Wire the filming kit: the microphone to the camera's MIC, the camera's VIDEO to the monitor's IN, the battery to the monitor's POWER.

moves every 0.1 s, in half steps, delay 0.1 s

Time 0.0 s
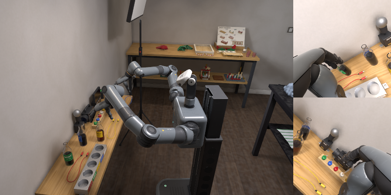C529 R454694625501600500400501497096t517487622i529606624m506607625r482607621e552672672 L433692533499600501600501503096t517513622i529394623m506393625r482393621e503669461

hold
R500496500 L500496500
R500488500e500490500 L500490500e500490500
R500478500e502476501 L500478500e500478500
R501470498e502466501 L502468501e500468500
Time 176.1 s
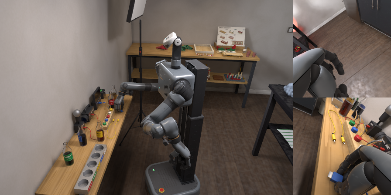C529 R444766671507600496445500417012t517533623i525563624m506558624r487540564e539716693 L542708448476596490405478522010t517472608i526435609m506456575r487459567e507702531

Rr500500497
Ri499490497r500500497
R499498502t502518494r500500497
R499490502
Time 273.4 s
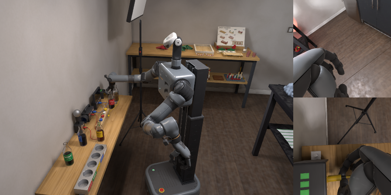C529 R404763735444572459548568555000t515537606i524552609m506545563r486543556e500699702 L542708448475596490405478522010t517472608i526435609m506456575r487459567e507703531

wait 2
R491496496
R495498496
R500498496
R502498494e508498507
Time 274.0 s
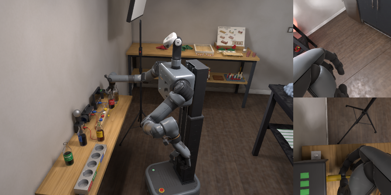C529 R404763734444572459548568555000t516537606i524552609m506545563r486543556e501700702 L542708448475596490405478522010t517472608i526435609m506456575r487459567e507703531

R504500495
hold
R503498499
Rt502509496i499490493 L498500499
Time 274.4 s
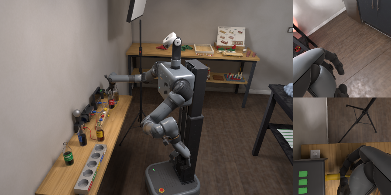C529 R404763734444572459548568555000t517540605i524549607m506545563r486543556e502700703 L542708448476596490405478522010t517472608i526435609m506456575r487459567e507703531

hold
R501496503i499489493
hold
Rt503509496
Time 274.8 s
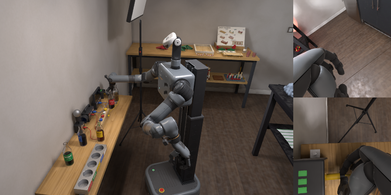C529 R404763734444572459548568555000t516541606i524549608m506545563r486543556e502700703 L542707448476596490405478522010t517472608i526435609m506456575r487459567e507703531

R502496501
Rt503510495i499489492
L503500499
R503496499 L504500500
R505496498i499488491
hold
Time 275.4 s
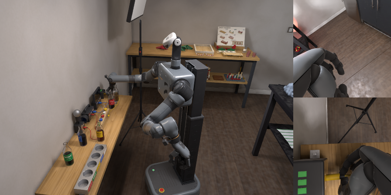C529 R404763734444572459548568555000t516542606i524549609m506545563r486543556e502700703 L542708448476596490405478522010t517472608i526435609m506456575r487459567e507703531

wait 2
R504496501t503508496i499491493m500500501r500500501
Rt503499499i500501497m500499505r500498504
R505496504t502490501i501512500m500499509r500500506
Rt502487503i501515501m500501508r500498508
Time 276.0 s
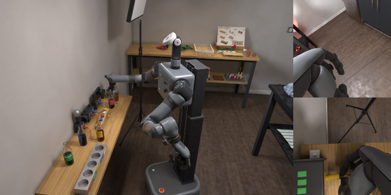C529 R405763734444572459548568555000t516540606i524552608m506544568r487542560e503700704 L542708448476596490405478522010t517472608i526435609m506456575r487459567e507703531

Rt501486503i501512501m500501508r500498507
R504500501t501492501m500500504r500499504
R503498503t500498499r500500502
R507492505i500501500
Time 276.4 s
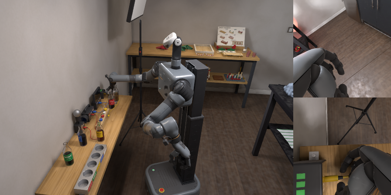C529 R405763735444572459548568555010t517527608i525564609m506544575r487540566e503700704 L542708448476596490405478522010t517472608i526435609m506456575r487459567e507703531

R518482509
R529472514t500501500
R540462514
R549456513500498500500
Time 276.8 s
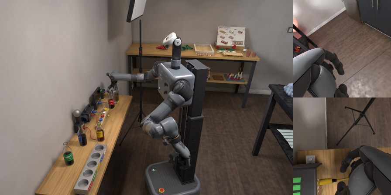C529 R410758737444572459548568556009t517528607i526564609m506544575r487540567e507699706 L542708448476596490405478522010t517472608i526435609m506456575r487459567e507703531

R550460514500492500500
R549470513500484500500
R545482512501476498500
R544492509501468498500
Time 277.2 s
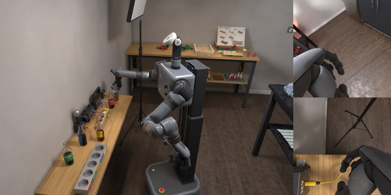C529 R421750740448572455543568560009t517529608i526564609m506544575r487541567e519698711 L542708448476596490405478522010t517472608i526435609m506456575r487459567e507703531

R543498511500464500500
R541502510500464500500e527482518
R541502510501464498500
R541500510501464498500
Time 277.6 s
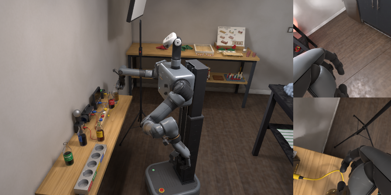C529 R431750741462573443526567569009t517529608i526564609m506544575r487541567e526695714 L542708448476596490405478522010t517472608i526435609m506456575r487459567e507703531

R540500503502466501500
R536500495506466502500
R536502485511466504500
R534502475514468508500
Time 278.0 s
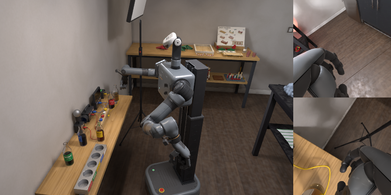C529 R439750741478575438506565576009t517529608i526564609m506544575r487541567e532693716 L542707448476596490405478522010t517472608i526435609m506456575r487459567e507703531

R532502470516470509500
R531504465516470509500
R531504465515470510500
R531504465517470511500
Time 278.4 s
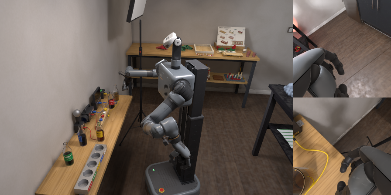C529 R447751734487581443483555582009t517529608i526564609m506544575r487541567e544693715 L542708448476596490405478522010t517472608i526435609m506456575r487459567e507703531

R531502465517470511500
R532504463515470510500
R534504464516470509500
R532504463518470509500
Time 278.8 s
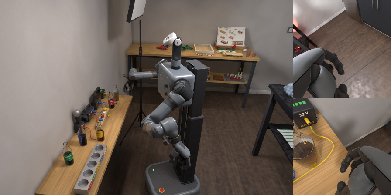C529 R454752727492587452460542582009t517529608i526564609m506544575r487541567e556692713 L542708448476596490405478522010t517472608i526435609m506456575r487459567e507703531

R523506460518472509500e541488489
R511508453519476507500e528494490
R490510440523480507500e506510490
R471512428526484506500
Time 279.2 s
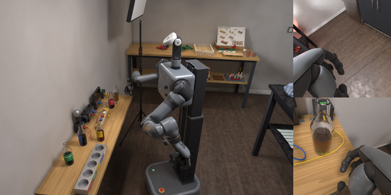C529 R458753718495593464442527577009t517529608i526564609m506544575r487541567e565690710 L542707448476596490405478522010t517472608i526435609m506456575r487459567e507703531

R457514424526490504500
R452518427524494505500
R453520440516496504500
R458520455508496501500
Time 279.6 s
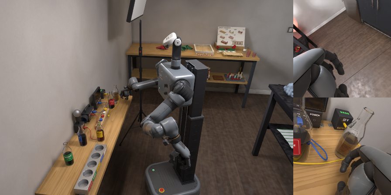C529 R449757702494598482435510575009t517529608i526564609m506544575r487541567e559697707 L542708448476596490405478522010t517472608i526435609m506456575r487459567e507703531

R468516472
R479510483
R490506492
hold
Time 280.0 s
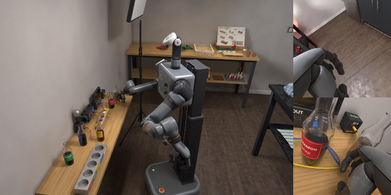C529 R443760697494599484434508575009t517529608i526564609m506544575r487541567e551703706 L542708448476596490405478522010t517472608i526435609m506456575r487459567e507703531

hold
hold
hold
R489506500e485500505
R477512497499500497500
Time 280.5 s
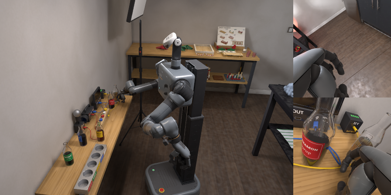C529 R443760697494598484434508575009t517529608i526564609m506544575r487541567e550703705 L542708448476596490405478522010t517472608i526435609m506456575r487459567e507703531

R465518495
R461520495499500497500
R469520496499500497500
R480520496
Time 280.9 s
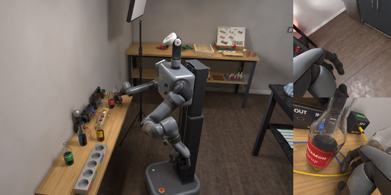C529 R435764696496598483434510575009t517529608i526564609m506544575r487541567e543706705 L542708448476596490405478522010t517472608i526435609m506456575r487459567e507703531

R490520498
R497518501
R500516500
R498512499500500500500
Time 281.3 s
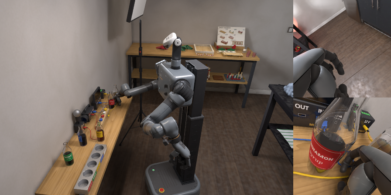C529 R433769696497598483434511575009t517529608i526564609m506544575r487541567e540707704 L542708448476596490405478522010t517472608i526435609m506456575r487459567e507703531

hold
R500502500
hold
hold
Rt500504500i500495500
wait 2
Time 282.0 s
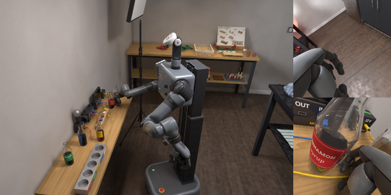C529 R433770696496598483434511575008t517529608i525563609m506544575r487541567e539708703 L542708448476596490405478522010t517472608i526435609m506456575r487459567e507703531

Rt500502500i500495500
Rt500502500i500495500
Rt500502500i500495500
Rt500503500i500495500
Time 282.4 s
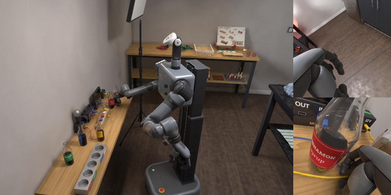C529 R433770696496598483434511575001t517533608i525557609m506544575r487541567e539708703 L542708448476596490405478522010t517472608i526435609m506456575r487459567e507703531

Rt500504500i500495500
Rt500504500i500495500
Rt500504500i500495499
Rt500505499i500494498
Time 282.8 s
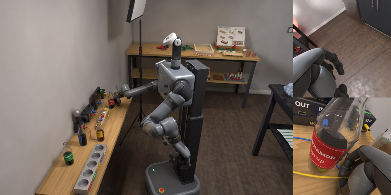C529 R433770696496598483434511575000t517536608i524553610m506544575r487541567e539708703 L542708448476596490405478522010t517472608i526435609m506456575r487459567e507703531

Rt500505499i500499499
Rt500502498i500497498
Rt500504497i499495496m500500498r500500498
Rt500507496i499492495m500500497r500500497
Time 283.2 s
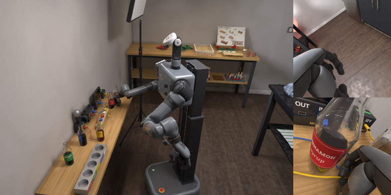C529 R433770695497598483434511575000t518538608i524552610m506544575r487541567e539708703 L542708448476596490405478522010t517472608i526435609m506456575r487459567e507703531

hold
Rm500500497r500500497
Rm500500497r500500497
Rm500500497r500500497
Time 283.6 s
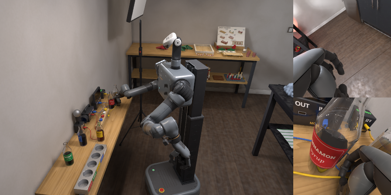C529 R433770696497598483434511575000t518539607i524550608m506544572r487541564e539708703 L542708448476596490405478522010t517472608i526435609m506456575r487459567e507703531

Rm500500497r500500497
Rm500500497r500500497
R502498501m500500497
R503492499m500500497r500501498
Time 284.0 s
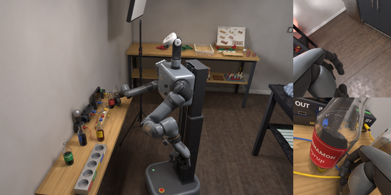C529 R433770696497598483434511575000t518539607i524550608m506544568r487541560e539708703 L542708448476596490405478522010t517472608i526435609m506456575r487459567e507703531

R507488499m500500497r500501498
R513482499
R527482496m500501498r500501499
R542486493e536484508
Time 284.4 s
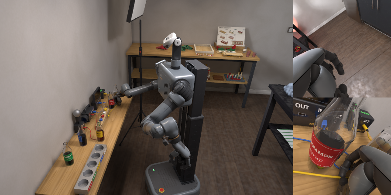C529 R435767695497598483434511575000t518539607i524550608m506544564r487542557e541707704 L542708448476596490405478522010t517472608i526435609m506456575r487459567e507703531

R552492493r500501499
R559496494
R557496497500498500500
R553498507500494500500
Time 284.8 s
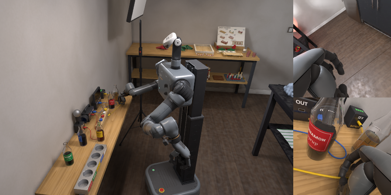C529 R446765694496598483434511575000t518539607i524550608m506545563r486543556e551704705 L542708448476596490405478522010t517472608i526435609m506456575r487459567e507703531

R548500519500488500500
R544500535500484500500e544450520 L500500500
R538500545500482500500e535444525
R532500550498480499500e528448522
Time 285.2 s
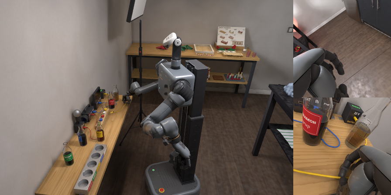C529 R457765698498599483429510569000t518539607i524550608m506545563r486543556e562696707 L542708448476596490405478522010t517472608i526435609m506456575r487459567e507703531

R524502553498478499500e514450523
R514502557500478500500e504448527
R508502561502478501500
R503502562500478500500
